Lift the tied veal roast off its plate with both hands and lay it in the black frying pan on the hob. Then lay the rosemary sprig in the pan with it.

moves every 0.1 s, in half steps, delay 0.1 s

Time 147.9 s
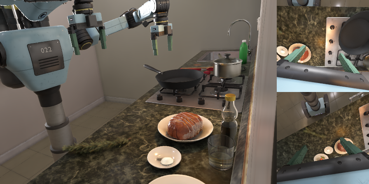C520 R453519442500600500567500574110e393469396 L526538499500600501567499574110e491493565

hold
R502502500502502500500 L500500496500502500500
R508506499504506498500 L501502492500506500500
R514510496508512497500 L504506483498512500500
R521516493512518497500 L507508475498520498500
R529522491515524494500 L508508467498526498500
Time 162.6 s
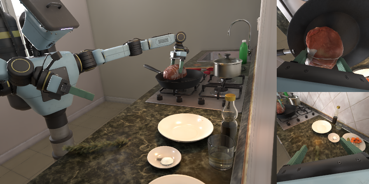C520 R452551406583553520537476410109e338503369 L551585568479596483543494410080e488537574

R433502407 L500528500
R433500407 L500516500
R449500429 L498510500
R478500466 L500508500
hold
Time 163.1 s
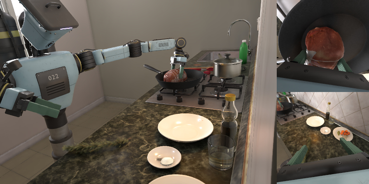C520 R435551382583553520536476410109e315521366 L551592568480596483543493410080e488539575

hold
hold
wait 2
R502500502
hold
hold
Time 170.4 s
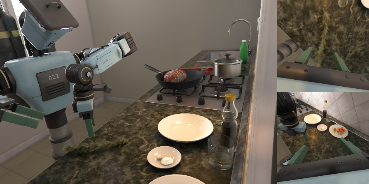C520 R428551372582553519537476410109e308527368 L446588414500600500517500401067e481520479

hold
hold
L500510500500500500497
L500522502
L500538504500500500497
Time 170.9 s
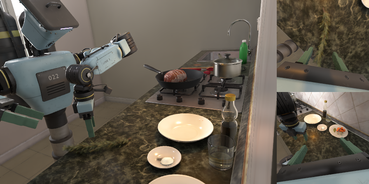C520 R428551372582553519537476410109e308527368 L446590414500600500517500401064e481521479

L500548504
L500554502500500500497
L500556502
L500552500500500500497
L500544500e497518492
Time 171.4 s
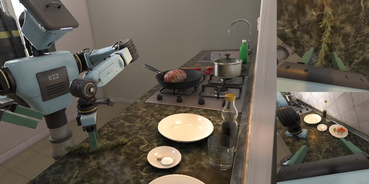C520 R428551372582553519537476410109e308527368 L446603415500600500517500401055e482528478

L500532500500500500497
L500520500
L500510500500500500497
hold
L500500500498500500497
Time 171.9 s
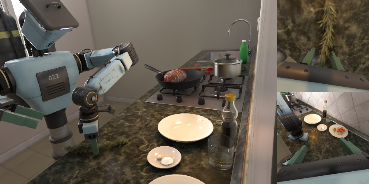C520 R428551372582553519537476410109e308527368 L446610415500600500517500401049e482531477

hold
L500498500500500500497
hold
L500500500500500500497
hold
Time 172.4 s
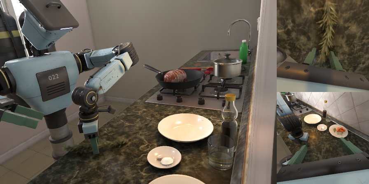C520 R428551372582553519537476410109e308527368 L445609415500600500517500401040e482531477

L500500500500500500497
hold
L500500500500500500497
hold
hold
hold
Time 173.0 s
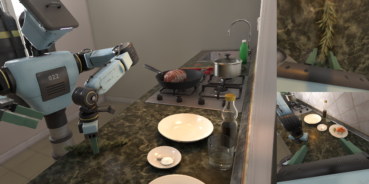C520 R428551372582553519537476410109e308527368 L446610415500600500517500401036e482531477

hold
L500490500500500500497
L502478502
L507462509
L516450518500498500500
L528438533500496502500
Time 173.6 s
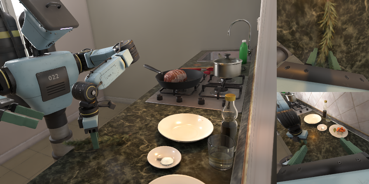C520 R428551372582553519537476410109e308527368 L447604416500600500517500401035e483529478

L537432544500496502500e531458561
L547432557500496502500e533456573
L554434564500494502500e534464581
L558438568500494504500e535474591
L558444568500494504497e529480589
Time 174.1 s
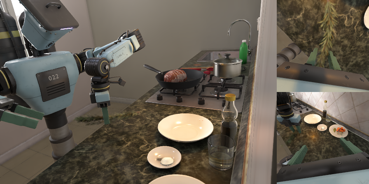C520 R428551372583553519537476410109e308528368 L459586430498600499522499402034e491519495

L561454571500494502500e525486594
L563466575500496502500e521494596
L565480577500496502500e517504597
L572490580500496502500e514514599
L572494580500496502500e507516598
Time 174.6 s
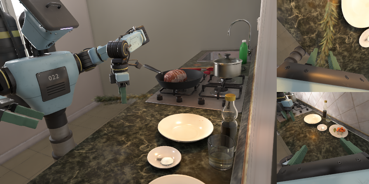C520 R428551372582553519537476410109e308528368 L474576448496600498526499403034e497516521

L572496582500496502500
L572496582500496502500
L572498582500496502500
L570498580500496502500
L570496582500496502500e483520575
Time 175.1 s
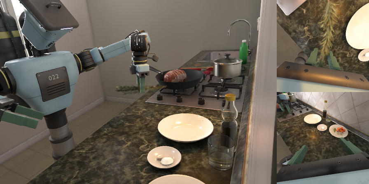C520 R428551372582553519537476410109e308528368 L496575473493600497530499405034e498523547

L572496582500496500500e480518569
L572496580500494500500e481520559
L570496580500494502500e482520548
L570496580500496502500e481518545
L572496582500496502500e481516541
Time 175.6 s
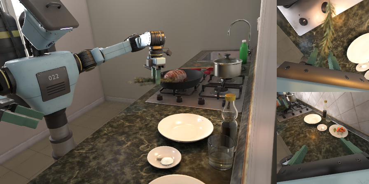C520 R428551372582553519537476410109e308527368 L515574495492600496534499406033e492529564

L572496582
L572498582500496500500
L572496582500496500500
L570496580500496502500
L572496580500496502500
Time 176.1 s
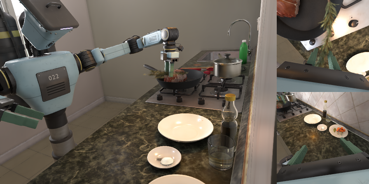C520 R428551372582553519537476410109e308527368 L534573517490599496538500407033e489532572

L572498580500494500500
L567502577500496500500
L563514569500496500500
L555528560e514492478
L543542543
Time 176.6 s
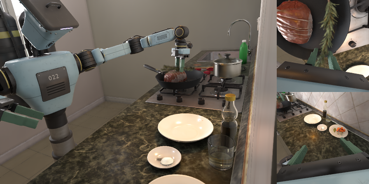C520 R428551372582553519537476410109e308527368 L552575538488599495541500409033e490533570

L532550530
L520556518
L511554511
L504544504
L502536500
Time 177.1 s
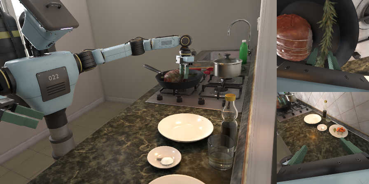C520 R428551372582553519537476410109e308528368 L558587545489599495541500409033e492534567

L502526500
L502520500
L502514498
L502510498498500500500
hold
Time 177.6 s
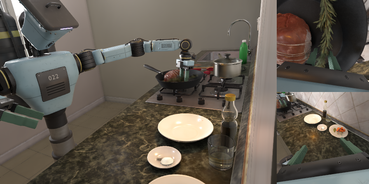C520 R427551372582553519537476410109e308528368 L558593545489599496542501409034e492536567

hold
L502500500500500500500
hold
hold
hold
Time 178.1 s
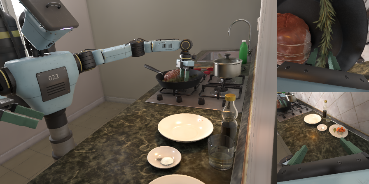C520 R428551372582553519537476410109e308528368 L558593545489599496542501409033e492536566

L500502500500500500515
hold
hold
hold
L500498500
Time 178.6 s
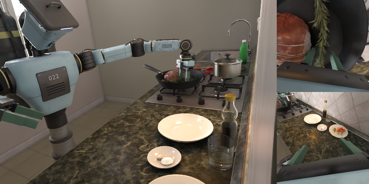C520 R428551372582553519537476410109e308528368 L558593545489599496542501409048e492536566

L500492500
L502482500498500500500
L504464502
L506444501498500500531
L508430503
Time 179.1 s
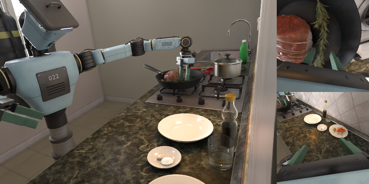C520 R428551372582553519537476410109e308528368 L559587545489599495542500409051e493535566

L509420505
L508418503
L508420503
L506438503
L504458504
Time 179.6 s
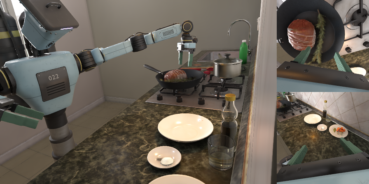C520 R428551372582553519537476410109e308528368 L561566546489599494542499409079e495528559

L502480502
hold
L500500500
hold
hold
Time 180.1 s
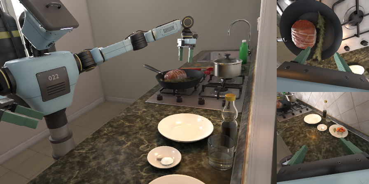C520 R428551372582553519537476410109e308528368 L562562546488599494542500409079e496525555

hold
hold
hold
hold
hold
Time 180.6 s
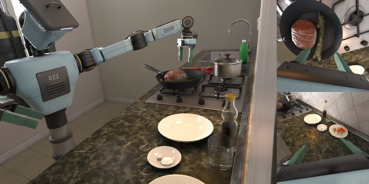C520 R428551372582553519537476410109e308528368 L562562546488599494542500409079e496525555

done
